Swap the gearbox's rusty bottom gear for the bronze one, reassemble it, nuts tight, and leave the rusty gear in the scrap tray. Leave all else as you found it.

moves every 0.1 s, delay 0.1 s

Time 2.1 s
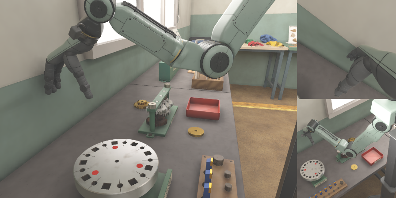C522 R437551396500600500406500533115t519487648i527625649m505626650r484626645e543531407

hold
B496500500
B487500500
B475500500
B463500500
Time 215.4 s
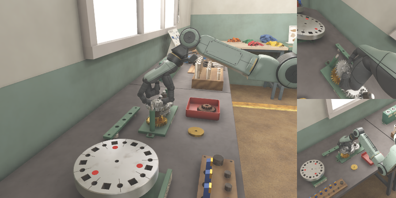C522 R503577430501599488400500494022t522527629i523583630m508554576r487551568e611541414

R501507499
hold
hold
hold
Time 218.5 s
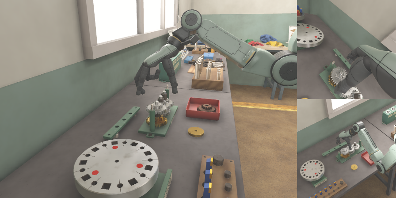C522 R503562430501599488400500494111t522490648i526624649m508614650r487548580e607540415

hold
Rt499504501i501500500m500499500
R493500500501503500500t500510502i501493501m500494500
R484501500502507500500t500512501i501490501m500490500
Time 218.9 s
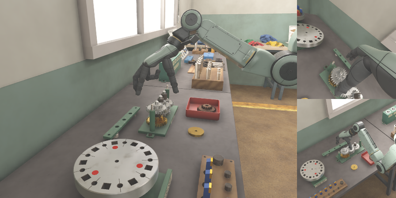C522 R503562430501599489400500494115t519489648i530624650m508623650r487548580e607540415

R472502500503510499500t500512500i500489500m500490500
R462504500505512499500t500510500i500490500m500489500
R456505501506512500500t500509500i500490500m500489500
R456506501506512501500t500510500i500490500m500489500
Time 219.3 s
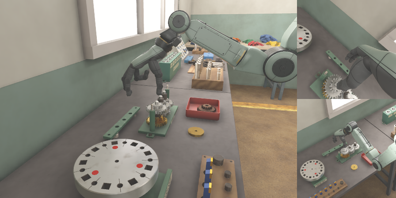C522 R489564430501600494401502510086t520504649i531609650m508610650r487548580e599537414

R462512501505512501500t500511500i500490500m500489500
R469522501503511501500t500510500i500490500m500489500
R479531500502509501500t500509500i500490500m500489500
R489536500501506501500t500509500i500489500m500494500
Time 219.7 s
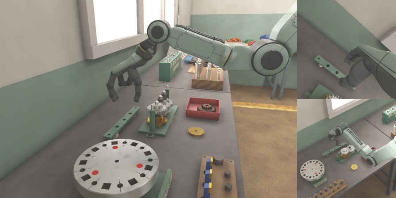C522 R474571431501600499404501527060t520517649i531596650m508595650r487548580e587531413

R497534500500503501500t500507500i500495500m500495500
R500526501t500502500i500496500m500496500
R501515500m500499500
R501506500t500506499i500495499m500496499r500500499
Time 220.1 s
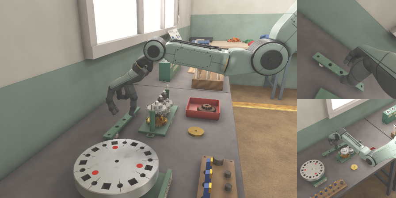C522 R472584431501600499405501531046t520523649i531588650m508588650r487548580e586530412

Rt500502500i500499500m500499500r499500500
Ri500501500r500500501
Ri500502500r500500501
hold
hold
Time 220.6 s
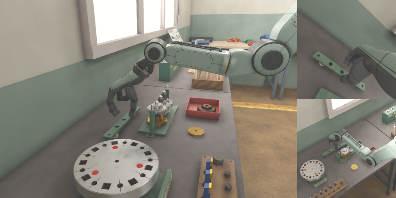C522 R472585431500600499405500531043t520525649i531587650m508587650r486548580e587531412

R501507500501501500500
R501514500501502501500
R501516500
R500513500500501500500
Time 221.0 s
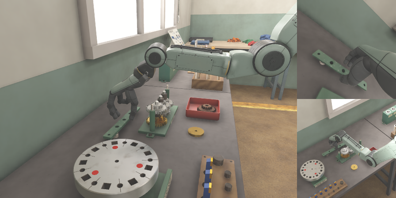C522 R472589431500600500405500533043t520525649i531587650m508587650r486548580e587531411

R500508500500501500500
hold
hold
hold
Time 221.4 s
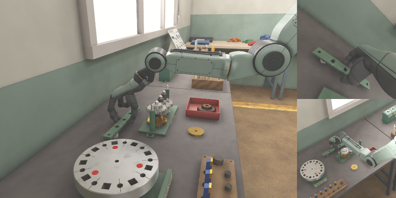C522 R472592431500600500406500533043t520525649i531587650m508587650r486548580e587531411

hold
R500501500t500503500i500499500m500498500
R500502500t500506500i500495500m500495500
Rt500506500m500495500
Rt500505500i500495500m500495500
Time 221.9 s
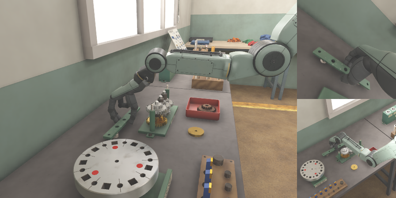C522 R472592431500600500406499533036t520529649i531584650m508584650r486548580e587531411

Rt500505500i500495500m500495500
Rt500505500i500495500m500495500
Rt500501500i500499500m500499500
Rt501512496i499495498m500494497r500500498
R500501499t502525492i498489497m499488495r500500496
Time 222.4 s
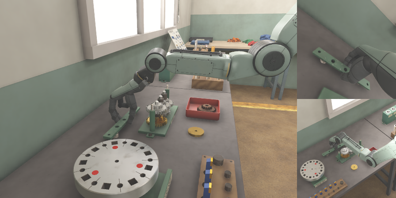C522 R472592431499600500406499533029t520533649i531580650m508580651r486548580e587531411

Rt503534487i498484495m499484493
Rr500500496
Ri498484495m500484494r500500497
R500499500r500500497
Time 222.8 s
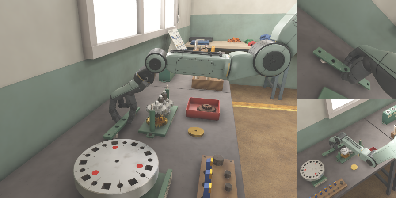C522 R472592431500600500406499533025t519535648i530579650m508579649r486548576e587531411

R500494500r500501497
R500487500
R500473500500500500500m499483493r500501497
R502462501
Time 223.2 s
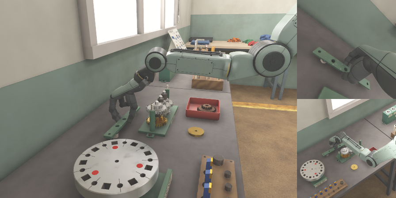C522 R472591431500600500406500533025t520535648i530579650m509580650r486549572e588531411

R510456504r500501497
R519457507
R529465511500499499500
R537473514t504532488r500501498
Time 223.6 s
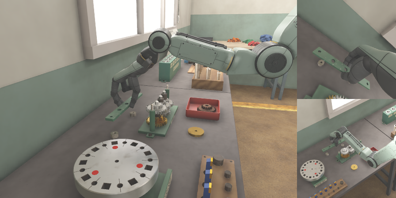C522 R476574432499600500406499533025t520535648i530579650m509580650r486550569e590533411

R542478515499499500500
R545479517500499500500
R546481516500499499500
R543485515500499499500
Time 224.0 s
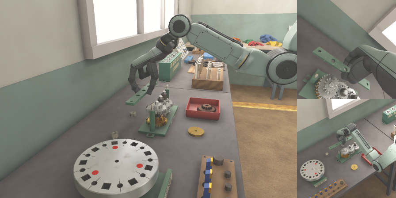C522 R494564439499600500405499532025t520535648i530579650m509579650r486551567e602538413

R530499510500499499500
R515511505
R505510502
hold
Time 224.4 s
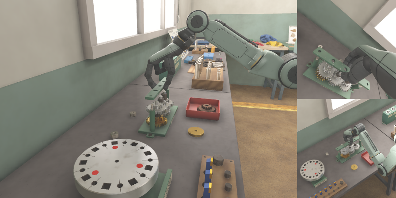C522 R507563443499600500405499531025t520535648i530579650m509579650r486551567e612542412

hold
hold
R501498500
hold
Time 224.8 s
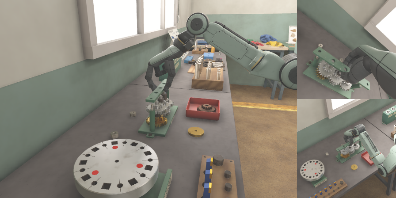C522 R508564443500600500405500531025t520535648i530579650m509579650r486551567e612542412

hold
R501501500501499500500
R501505500501498501500
R501506500
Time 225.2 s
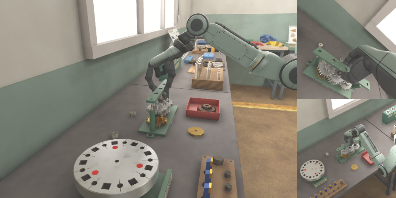C522 R508566443500600501405500530025t520535648i530579650m509579650r486551567e612542412

R501506501
R501507500
R501507500
R500509500
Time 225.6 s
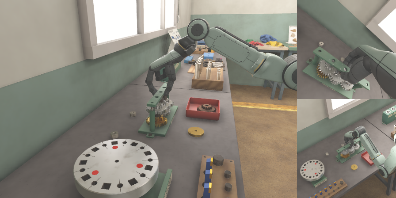C522 R508569443499600501404499529025t520535648i530579650m509579650r486551567e614543412

R500507500
R501503500
hold
R500498500
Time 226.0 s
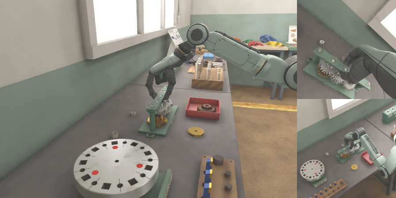C522 R508573443499600501404499529025t520535648i530579650m509579650r486551567e615543411

hold
hold
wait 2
R500500500t502525492i499488497m499487495
R500501500t500509498i500496499m499496499
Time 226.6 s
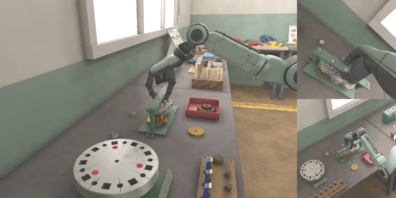C522 R508573443499600501404499529025t520535648i530579650m509579650r486551567e615543411

Rt500499500i500501500m500501500
hold
R501501500i499501500m500501500
R501500500t500500499
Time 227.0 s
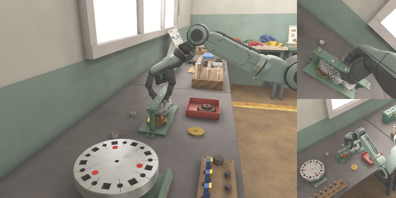C522 R508573443499600501404499529029t520533649i530581650m509581650r486551567e615543411

R501496500t500498500i500503500m500503500
R500491500t500492500i500507500m500507500r500499504
R498480498i501507500m500506499r500499506
R495471496t499495500i500504500m500503500r500499506
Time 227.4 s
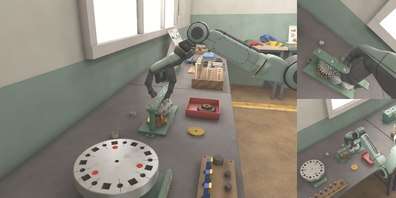C522 R508570443499600501404499529039t520528649i530586650m509586650r486551569e615543411

R485474488i501500500r500499507
R475484480i500498500m500499500r500499506
R468498475499500499500r500499505
R464508473r500499503
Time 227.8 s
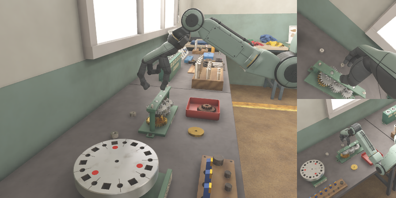C522 R500561437499600501404499529043t519525648i531587650m509587650r486549578e607540412

R463513471
R463514470
R462515470
R462515471
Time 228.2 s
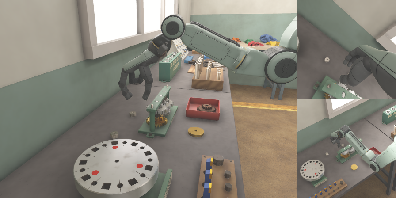C522 R483566424501600500404501529043t519525648i531587650m509587650r486548580e596536409

R465517473
R470520476
R477528482500501501500
R484533487
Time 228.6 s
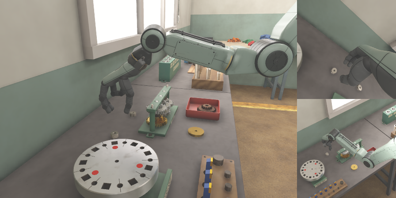C522 R468575413501600500404501529043t519525648i531587650m509587650r486548580e584530405

R492531493
R497523498
R500513501
R501504501
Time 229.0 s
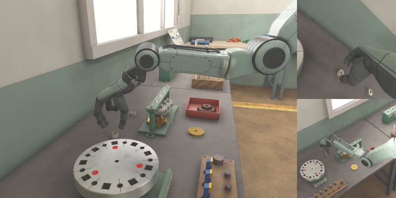C522 R465586410500600500405500530043t519525648i531587650m509587650r486548580e581527404

hold
R500500500
hold
hold
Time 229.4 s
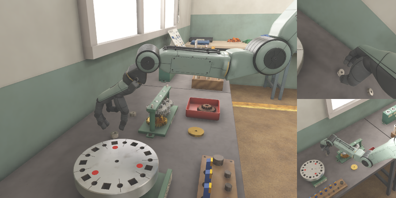C522 R465587410500600500405500530043t519525648i531587650m509587650r486548580e581528404

hold
R501506500t500503500i500497500m500497500
R502513499t500504500i500498500m500498500
R502516499t501514498i500494499m499494499r500500497
R501514499t500501500i500499500m500499500r500500501
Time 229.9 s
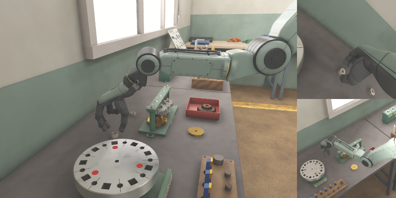C522 R466590410500600500405500530038t519528648i531585650m509585650r486548580e582528404

R500508500t500505499i500496499m500496499r500500499
Rt500494501i500501501m500501501r500500502
Rt500496501
R500500500r500500501
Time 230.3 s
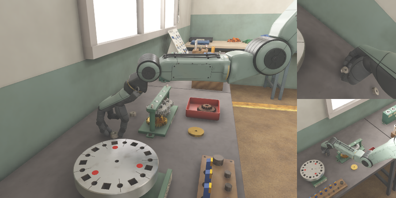C522 R466594410500600500405500530030t520533648i531581649m508582649r486548579e582528404

Ri500501500m500501500
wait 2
R500501500t500505500i500495500m500496500
R500502500t500506500i500494500m500495500
Rt500506500i500494500m500495500
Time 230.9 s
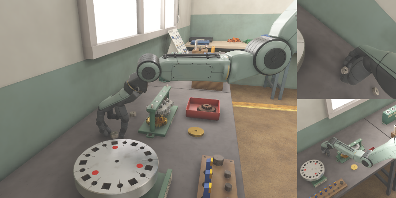C522 R466594410500600500405500530034t520529649i531583650m508583650r486548580e581528404

Rt500505500i500494500m500495500
Rt500505500i500494500m500495500
Rt500505500i500494500m500495500
Rt500503499i500498499m500499499
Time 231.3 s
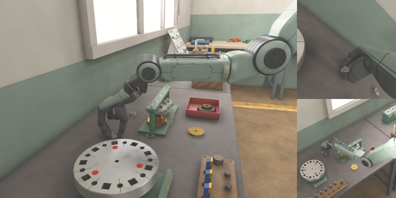C522 R466594410500600500405500530022t520535649i531575650m508576650r486548580e581528404

Rt500508497i499497498m500497498r500500498
Rt501513496i499495498m500495497r500500496
Rt501514496i499494498m500494498
Rr500500496
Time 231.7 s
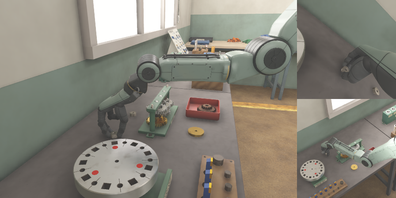C522 R466594410500600500405500530019t520537648i531574650m508576650r486548577e581528404

Rr500500497
R500499500t501512497i499494498r500500497
R500494500r500501497
R500487500500499499500
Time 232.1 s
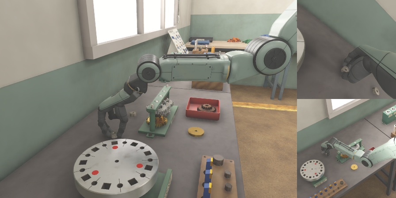C522 R466594410500600500405500530019t520537648i531574650m508575650r487548573e581528404

R501475501500498499500r500501497
R503465501500496500500
R511460501499492500500r500501497
R519461503500488500500
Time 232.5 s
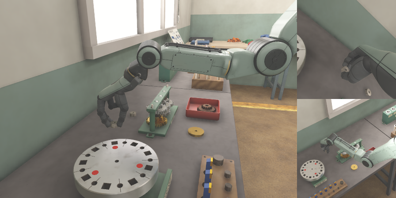C522 R467582410500600500403500525019t520537648i531574650m508575650r486550570e583529404

R528467505500485500500
R535473506499483499500r500502499
R539477506500482499500
R540479507500482499500
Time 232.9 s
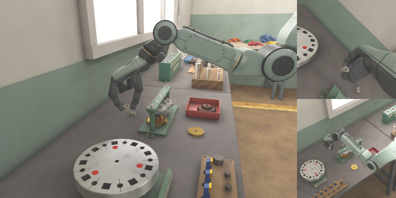C522 R480568412500600500400500502019t520537648i531574650m508575650r486551568e591534407

R540481507499481499500
R538484506499482499500
R527498504500486499500
R515511502500490498500
